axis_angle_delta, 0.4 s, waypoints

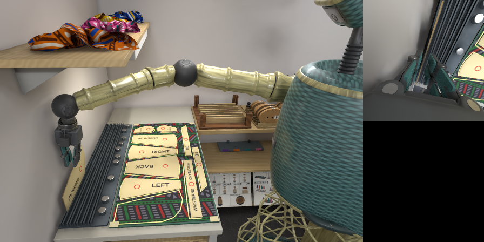R 954 180 939, 11 4 -99, -95 -30 -12, 18. Base. Camera 374 756 1490, 21 -86 -47, -97 -24 1

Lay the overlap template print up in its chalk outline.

position: -0.1 0.0 -3.1; rotation: -0.25 0.68 0.69 0.7
base: 0.0 0.0 0.0
